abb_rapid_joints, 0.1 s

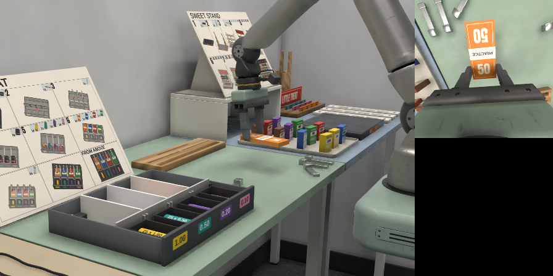R joints 14 26 5 106 -2 56 1, 493 -79 87, -15 2 -99, 15 99 0, 55. Torso joints 449. Base. Camera -153 1290 415, 49 -84 -22, -86 -50 2
MoveAbsJ [13.6,26.4,4.7,106.1,-2.5,56.3,1.0], vmax, fine, tool0;
g_MoveTo 55.2;
Set_torso [448.7];
Set_base [0.0,0.0,0.0];

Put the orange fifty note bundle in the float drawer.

MoveAbsJ [13.6,25.2,4.7,105.3,-2.3,58.6,0.9], vmax, fine, tool0;
g_MoveTo 45.2;
